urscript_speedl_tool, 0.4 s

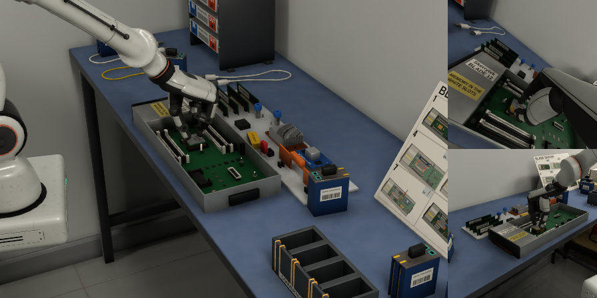R -93 879 1640, 0 100 1, 91 -1 41, 6, tips 21 47 177, 22 83 179, 10 64 89, -15 61 79, -31 60 72. Base. Camera 1805, -1 49 87, 100 2 0

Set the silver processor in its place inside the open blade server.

speedl(in_tool([-0.003, 0.001, 0.018, 0.00, 0.00, 0.00]), a=5)
rq_move(255)
set_thumb([0.000, 0.000, 0.000])
set_index([0.000, 0.000, 0.000])
set_middle([0.000, 0.000, 0.000])
set_ring([0.000, 0.000, 0.000])
set_little([0.000, 0.000, 0.000])
set_base([0.000, 0.000, 0.000])
